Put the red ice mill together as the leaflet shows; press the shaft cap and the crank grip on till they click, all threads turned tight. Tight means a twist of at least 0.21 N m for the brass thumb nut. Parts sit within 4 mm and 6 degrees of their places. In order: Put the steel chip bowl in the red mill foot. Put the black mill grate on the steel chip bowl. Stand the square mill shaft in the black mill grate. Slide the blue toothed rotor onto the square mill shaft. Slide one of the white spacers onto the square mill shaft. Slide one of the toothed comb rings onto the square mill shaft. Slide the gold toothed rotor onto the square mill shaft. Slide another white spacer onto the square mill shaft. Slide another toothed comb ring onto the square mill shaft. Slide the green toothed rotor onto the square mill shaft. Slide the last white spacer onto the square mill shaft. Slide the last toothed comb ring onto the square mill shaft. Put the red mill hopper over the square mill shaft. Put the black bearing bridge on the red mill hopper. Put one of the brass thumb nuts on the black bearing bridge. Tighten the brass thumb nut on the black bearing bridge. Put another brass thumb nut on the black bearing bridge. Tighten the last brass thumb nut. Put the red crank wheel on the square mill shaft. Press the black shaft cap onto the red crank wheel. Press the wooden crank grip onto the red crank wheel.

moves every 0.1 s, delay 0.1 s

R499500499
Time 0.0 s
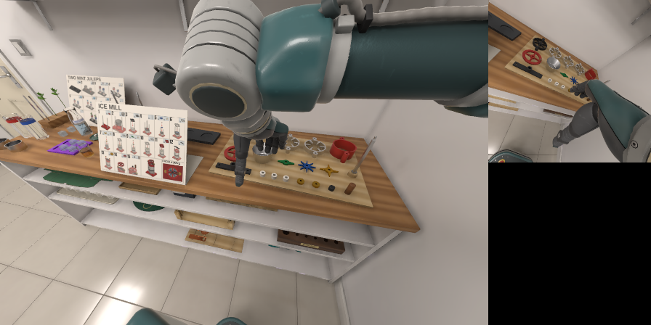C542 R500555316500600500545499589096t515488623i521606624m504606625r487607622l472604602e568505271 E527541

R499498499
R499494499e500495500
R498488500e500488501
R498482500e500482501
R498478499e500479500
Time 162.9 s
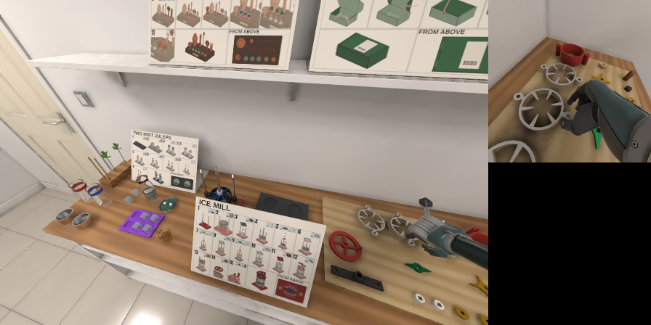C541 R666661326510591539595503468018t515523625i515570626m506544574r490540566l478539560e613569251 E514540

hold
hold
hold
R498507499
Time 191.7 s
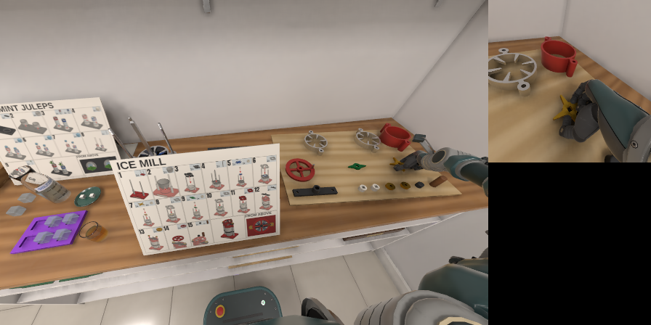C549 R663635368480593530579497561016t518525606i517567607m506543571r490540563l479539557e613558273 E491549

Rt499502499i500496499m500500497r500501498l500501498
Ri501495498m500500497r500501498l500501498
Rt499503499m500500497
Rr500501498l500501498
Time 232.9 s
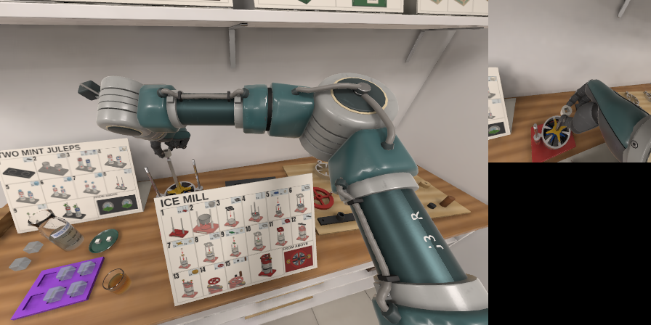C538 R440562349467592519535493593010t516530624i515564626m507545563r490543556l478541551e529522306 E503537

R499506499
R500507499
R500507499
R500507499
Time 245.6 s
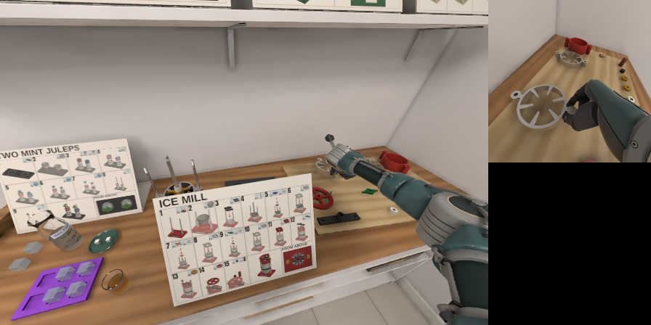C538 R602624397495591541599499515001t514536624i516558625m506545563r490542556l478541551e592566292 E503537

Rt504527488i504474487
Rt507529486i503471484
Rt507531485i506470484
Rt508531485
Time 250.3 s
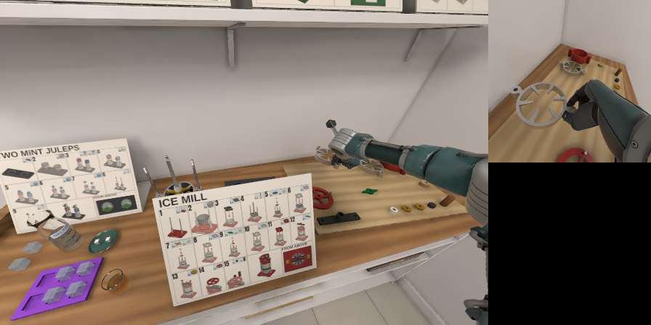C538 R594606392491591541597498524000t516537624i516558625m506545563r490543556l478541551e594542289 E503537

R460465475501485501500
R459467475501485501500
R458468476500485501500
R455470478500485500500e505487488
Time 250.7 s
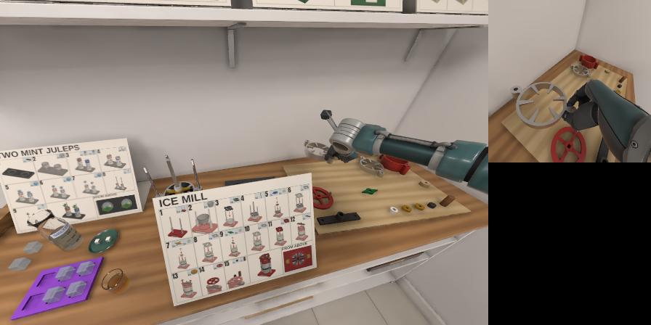C538 R578592382483590539590498544000t516537624i516558625m506545563r490543556l478541551e601537280 E503537

R454471479500484500500e502487491
R452473480500484501500e500488494
R451474481500484501500e499490496
R450476483500484501500e496490500
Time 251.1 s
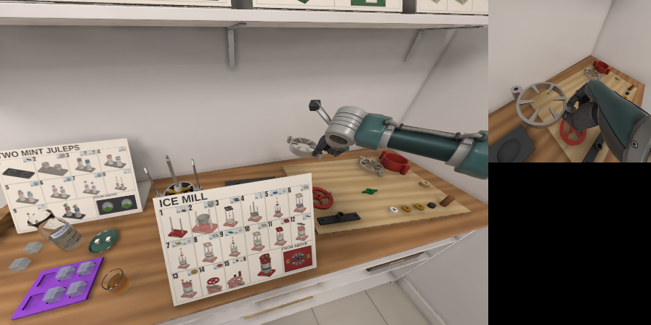C538 R559580374475590534578499562000t516537624i516557625m506545563r490543556l478541551e602532276 E503537

R449477484501484501500e494490502
R449478484500484501500e493490504
R449478484500484501500e491490506
R449479485500484501500e489489507
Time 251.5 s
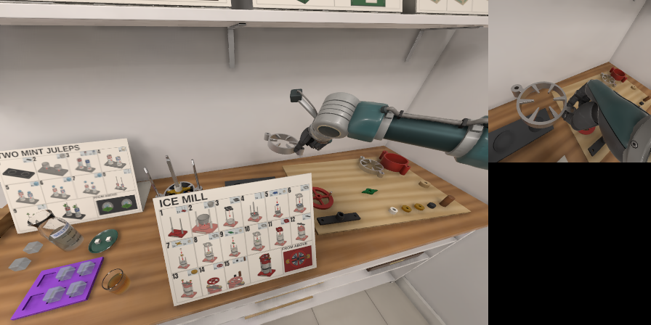C538 R539571367467590528563499578000t517537624i516557625m506545563r490543556l478541551e600527277 E503537

R448480485501484501500e487489508
R447481485501484501500e486490510
R447482485500484501500e485490511
R447483485500483501500e483491512
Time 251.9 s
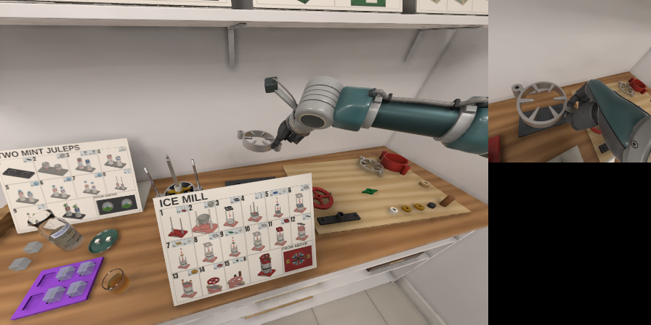C538 R517564361461590520543499590000t517537624i516557625m506545563r490543556l478541551e594522280 E503537

R446484486500483501500t505529485e481492513
R446485487500483501500e478493515
R445487489500483502500e476494517
R444490491500483502500e474497519
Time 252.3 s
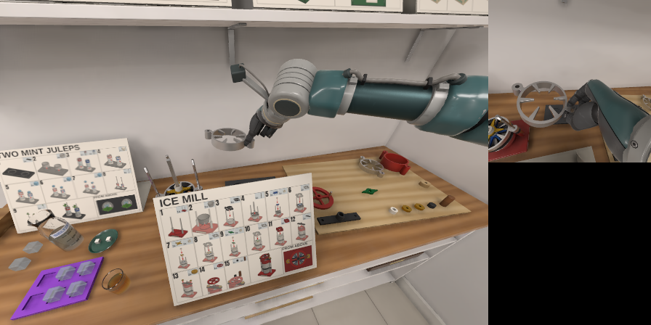C538 R496557355457590510521499598000t517537623i516558625m506545563r490543556l478541551e585517286 E503537

R443492493500483501500e470499521
R443493495500483501500e467501521
R443495497500483502500e466504521
R445499497500483502500e466508521
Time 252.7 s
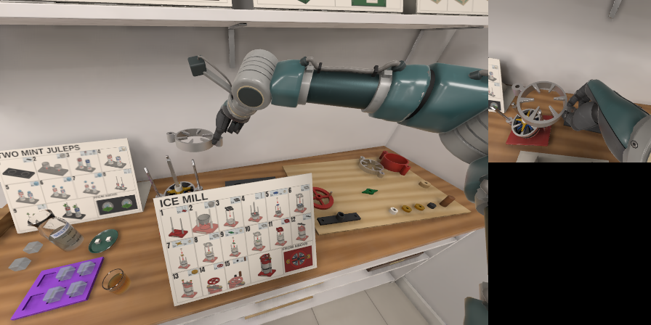C538 R473555353455589499497500600000t517538623i516558625m506545563r490543556l478541551e573516294 E503537

R449504498500485501500e467510520
R462514498500489501500e476513516
R476521499501493501500e487514512
R491523499501497501500t503529486e496513508
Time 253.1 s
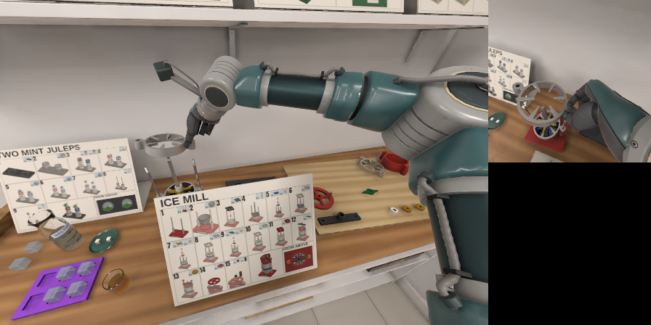C538 R455558352456589490478500597000t517538623i516558625m506545563r490543556l478541551e560519302 E503537

R497520499e500510505
R500512498e501506502
hold
R499499499500500501500
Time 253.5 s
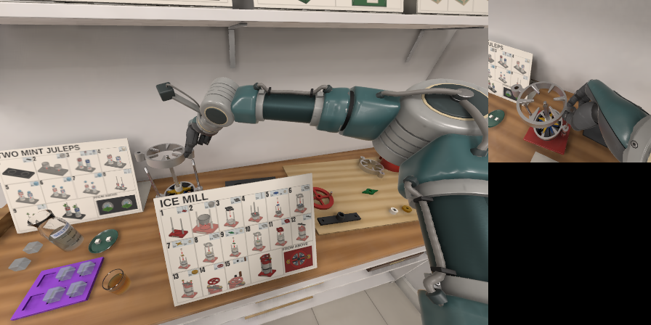C538 R453565352455589489476499597000t516538623i516557625m506545563r490543556l478541551e559523304 E503537

hold
hold
hold
hold
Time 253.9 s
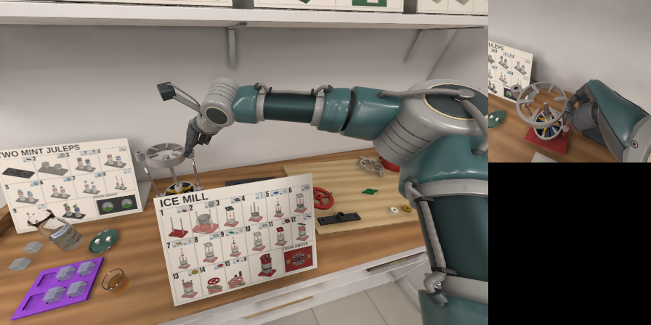C538 R453565352455589489476499597000t516538623i516557625m506545563r490543556l478541551e559523304 E503537

hold
hold
R499500498
hold
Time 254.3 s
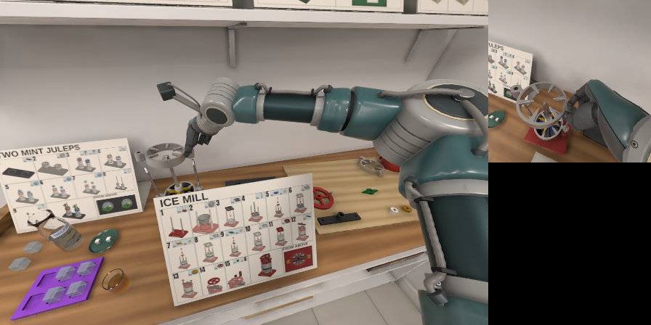C538 R453565352455589489476499597000t516538623i516557625m506545563r490543556l478541551e559523304 E503537

hold
hold
R499501499502500497500
R499502499504500495500
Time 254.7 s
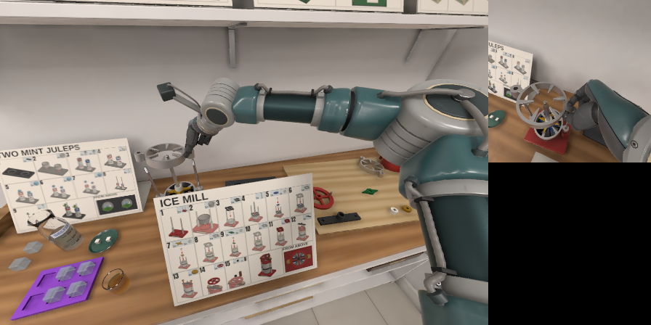C538 R453565352455589489476499597000t516538623i516557625m506545563r490543556l478541551e559523304 E503537

R498503499505500493500
R498503499505500494500
R499501499503500496500
hold
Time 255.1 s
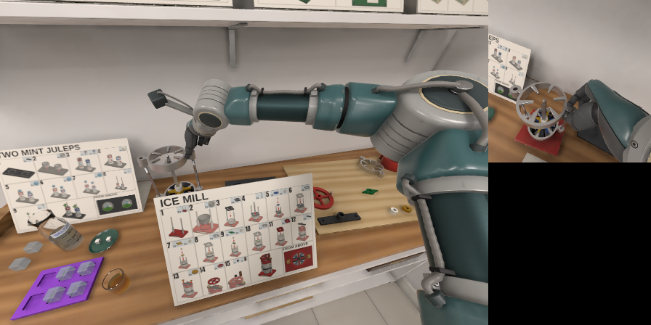C538 R454567352463593496476495597000t516538623i516557625m506545563r490543556l478541551e556521303 E503537

hold
hold
hold
R498501498
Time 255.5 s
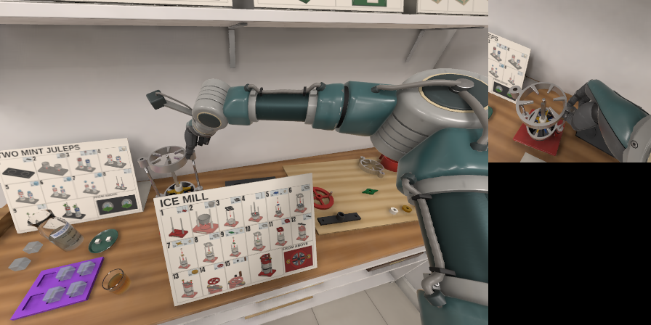C538 R454567352464593496476495597000t516538623i516557625m506545563r490543556l478541551e556520303 E503537

R498503498500501500500
R498505498
R499506499
R499506499
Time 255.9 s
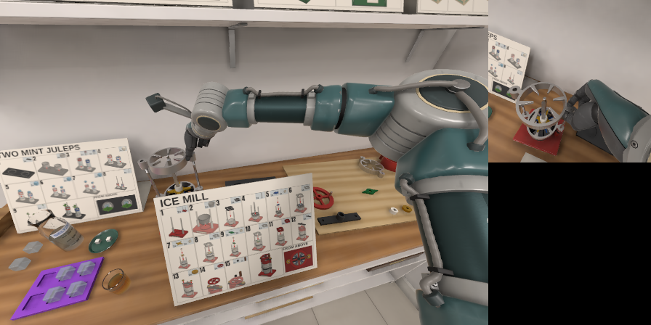C538 R453568352464593496476495597000t516538623i516557625m506545563r490543556l478541551e555520303 E503537

R499507499
R499504499
hold
Rt505530486i506468483
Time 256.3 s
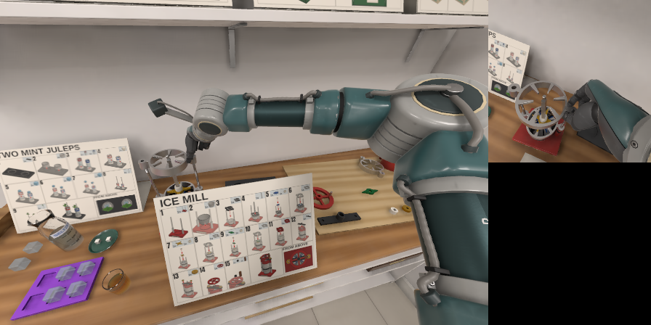C538 R453571352464593496476495597000t516538623i517557625m506545563r490543556l478541551e555522304 E503537

hold
hold
R499496499
R499492498t506532484i507468482
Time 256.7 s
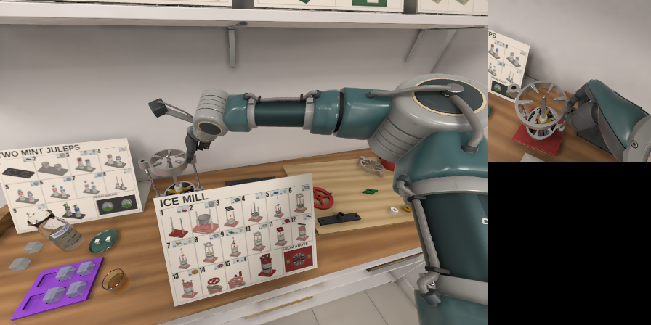C538 R453571352464593496476495597000t515537624i516557625m506545563r490543556l478541551e556522304 E503537

R499488498
R499488498e499494498
hold
R499497499
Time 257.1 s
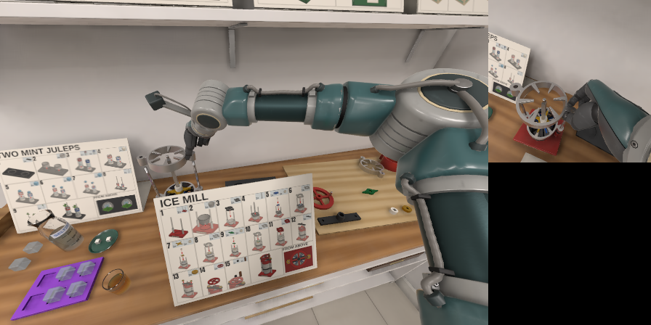C538 R453567352464593496476495597000t516537624i516556625m506545563r490543556l478541551e555520303 E503537

hold
hold
hold
hold
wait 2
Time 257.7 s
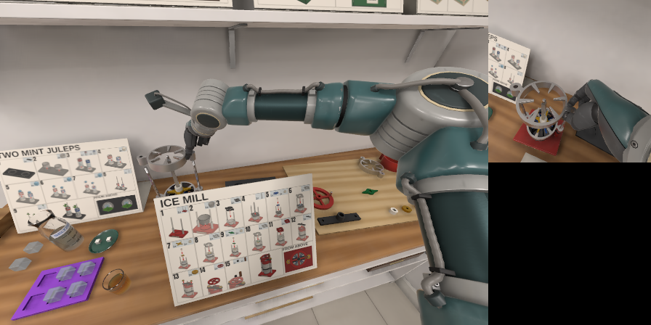C538 R453567352464593496476495597000t516537624i516556625m506545563r490543556l478541551e555520303 E503537

hold
R498499499500499499500
R498499500501498497500
R497500500501498496500
R498500500501499497500
hold
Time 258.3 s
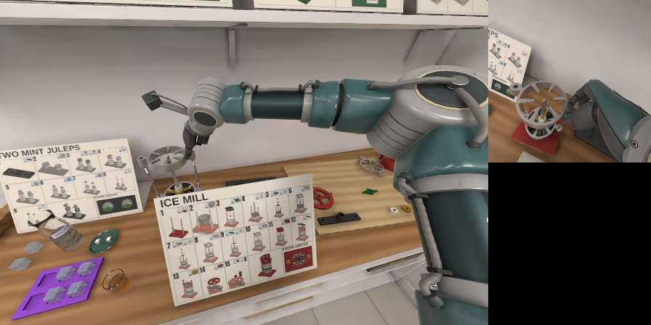C538 R453567352468595496474495596000t516537624i516556625m506545563r490543556l478541551e554519303 E503537

R499499499
R499499499500500500500
hold
Rt504532485
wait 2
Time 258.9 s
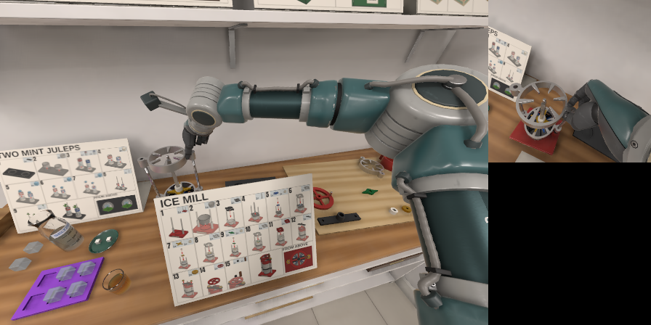C538 R453567353469595496474495596000t516537624i516557625m506545563r490543556l478541551e553519303 E503537

R499501498
R499503498500500499500
R500505498
R499506499
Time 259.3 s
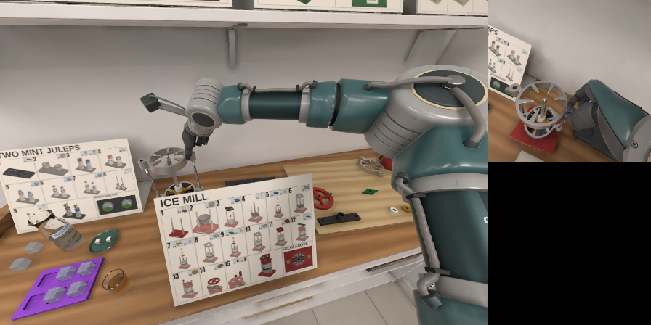C538 R453568352470595496474495596000t515538624i516557625m506545563r490543556l478541551e553519303 E503537

R499507499
R499507499
hold
hold
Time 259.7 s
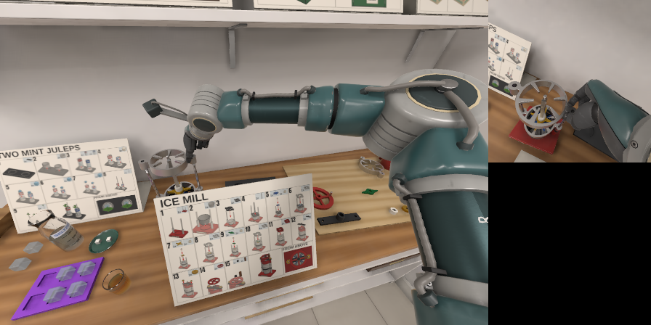C538 R453571353470595496474496596000t516538624i516556625m506545563r490543556l478541551e553520304 E503537

hold
R499500499
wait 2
R499496498
R499492498
R499489499
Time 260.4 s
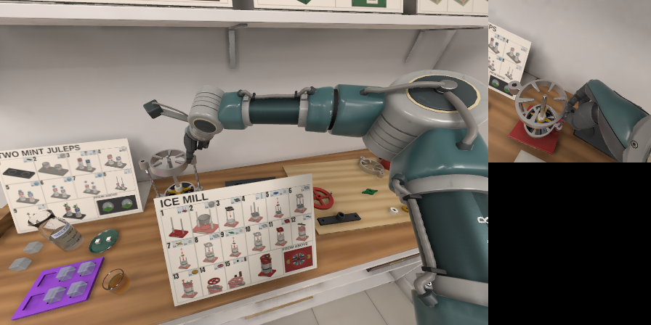C538 R453571352470595496474496596000t516538624i516556625m506545563r490543556l478541551e553520304 E503537

R499489499
hold
R498496499
R499499499
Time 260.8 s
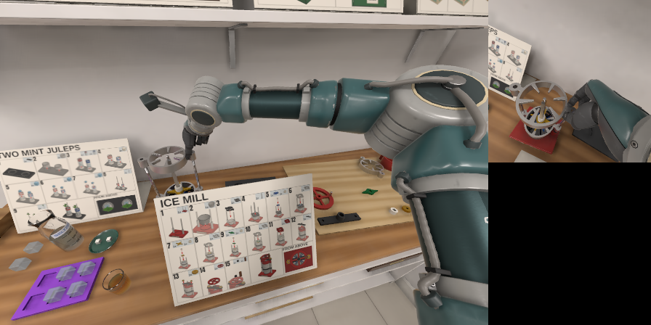C538 R453567352470595496474495596000t516538624i516556625m506545563r490543556l478541551e553519303 E503537

hold
hold
hold
hold
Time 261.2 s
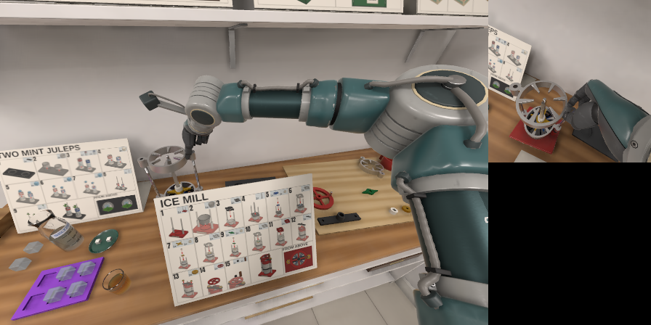C538 R453567352470595496474495596000t516538624i516556625m506545563r490543556l478541551e553519303 E503537

hold
hold
R498501499499500500500
R498502500
R498503500499500499500
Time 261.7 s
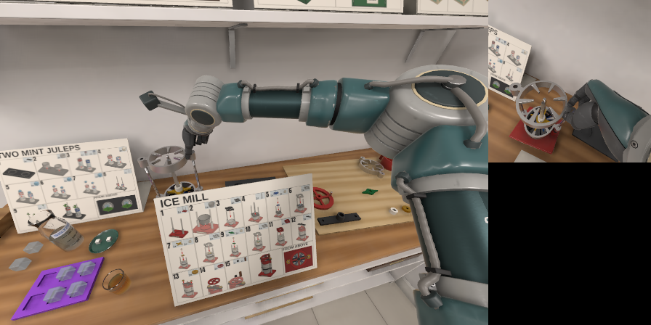C538 R453567352470595496474496596000t516538624i516556625m506545563r490543556l478541551e553519303 E503537

R499503499e498500500
R499504498e499500500
R499504498e500501500
R499505499
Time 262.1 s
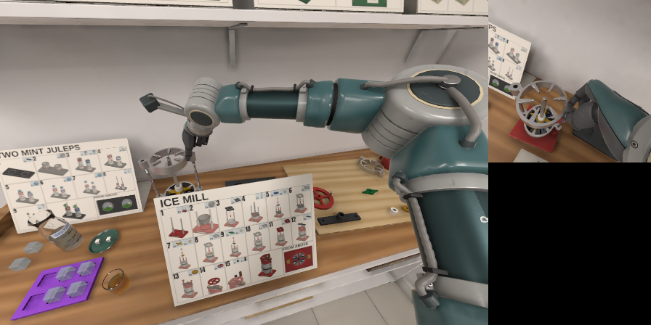C538 R453569353471596495474497596000t516538624i516556625m506545563r490543556l478541551e552519303 E503537

R499505499
R500503499
hold
hold
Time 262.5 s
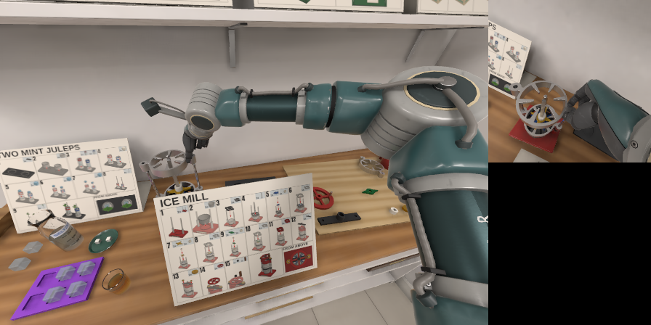C538 R453570352471596495474497596000t516538624i516556625m506545563r490543556l478541551e552520304 E503537

hold
hold
R499509499500500501500
R499519500
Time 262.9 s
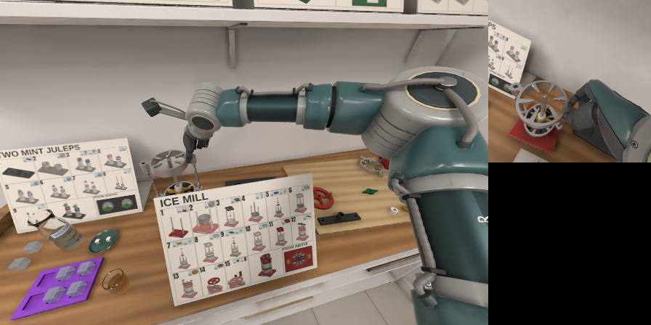C538 R453570353471596495474497596000t516538624i516556625m506545563r490543556l478541551e552520304 E503537

R499530500499500501500
R499534500e499514507
R499538499
R499537499
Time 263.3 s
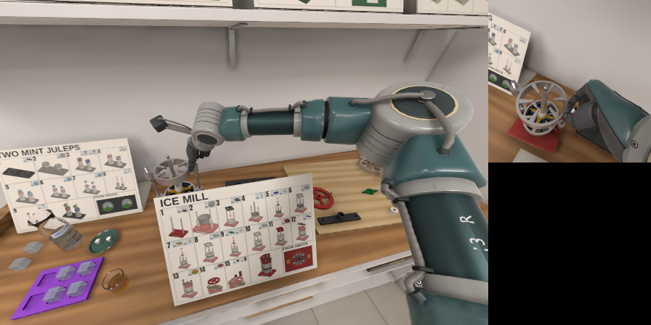C538 R453581353470595494474498596000t516537624i516556625m506545563r490543556l478541551e552525306 E503537

R499535499
R499532499
R499523500
R499515499e497506502
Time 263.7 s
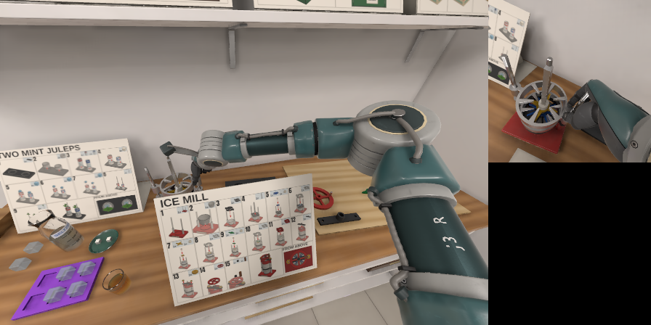C538 R453596353470595494474498596000t516537624i516556625m506545563r490543556l478541551e552532309 E503537

R499507499
Rt504533483
hold
hold
R499499499501500499500t501518494i503483493
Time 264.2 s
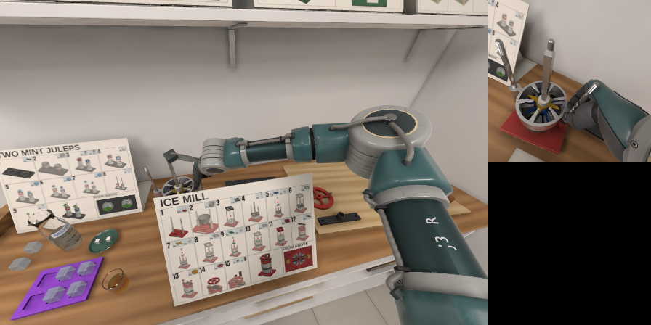C538 R453600353470595494474498596000t516537624i516556625m506545563r490543556l478541551e551533309 E503537

Rt500500501i500499500
Rt500499500i500501500
Rt500499500i500502500
Rt500498499i500502499
Rt500498499i499503499
R498500499t500491499i499509500m500498503r500498503l500500502
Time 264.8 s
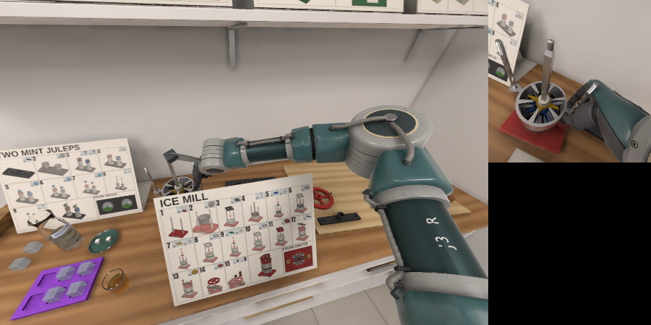C538 R453600353470595494474498596003t516533625i516559625m506545563r490543556l478541551e551533309 E503537

Rt500489499i499513500m500499503r500497504l500499503
Rt500490500i500509501m500499507r500498507l501498506
Rt500497500i500502500m500501505
R498496498t500501501i500498501m500500504r500500504l500500503
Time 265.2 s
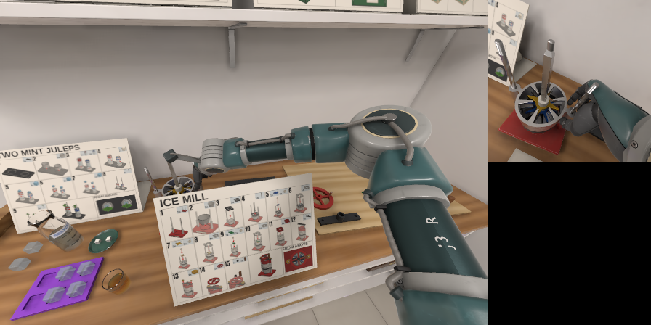C538 R453600353470595494474497596019t515523624i515570625m506544567r490540561l478540554e551533309 E503537

R498489498m500500503r500500502l500500502
R498477498t500502500m500500504r500500502l500500502
R498465498m500500504
R498456498m500500505e501478492
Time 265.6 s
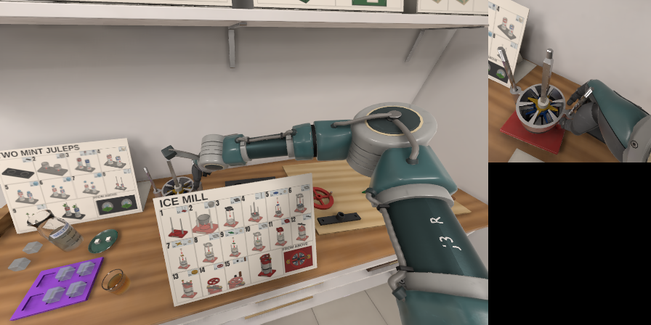C538 R453596353470595494474497596017t515524625i515569626m506544572r490540565l479540558e551531308 E503537

R498452498e501477491
R498451497e500479491
R499453498e500482492
R499459498m500499499e499485493
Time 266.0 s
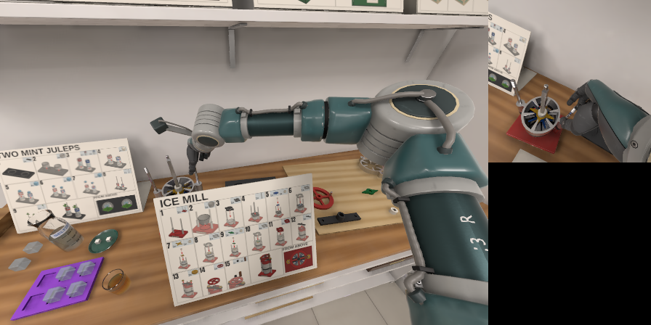C538 R453578353470595495474497596016t515525624i515569626m506544577r490540566l479540559e552523305 E503537

R500470499m500500498
R500483499m500500498
R499492500
Rm500500499
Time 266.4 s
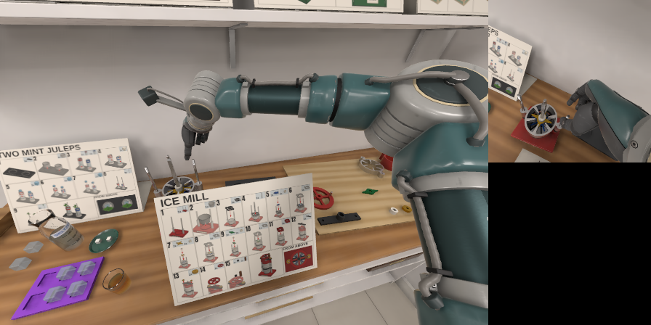C538 R453565353470595495474497596016t515525624i515568626m506544575r490540566l479540559e552518303 E503537

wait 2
Rt499499500i499502500
Rt499491502i499511502
Rt499478502i499524501
Rt500469499i500531498
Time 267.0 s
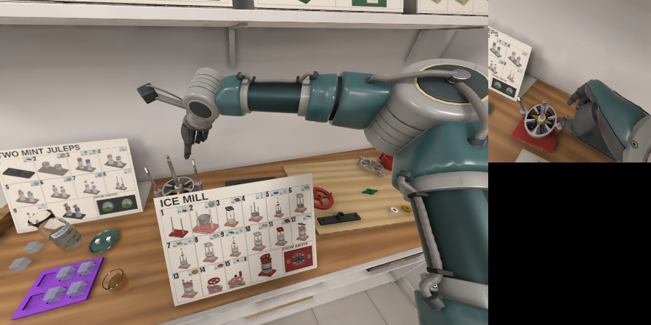C538 R453564353470595495474497596020t515523625i515572626m506544575r490540566l479540559e552518303 E503537

Rt501472497i501525496
hold
hold
hold
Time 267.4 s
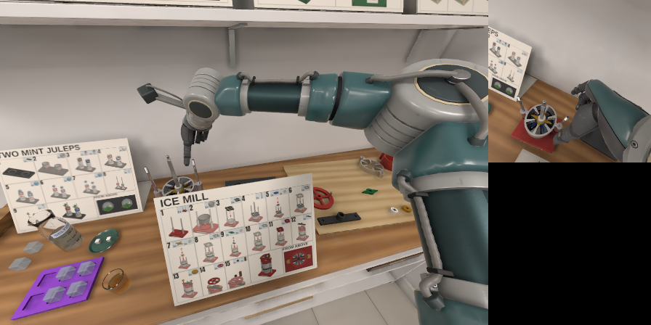C538 R453564353470595495474497596069t515490624i515604624m506544574r490540566l479540559e552518303 E503537

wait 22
R507492500t500502501i500492502
R517485502t500507501i500487501
R531479505500501500500t500511501i500484497
R540481507500502500500t500514501i500488493e530498489
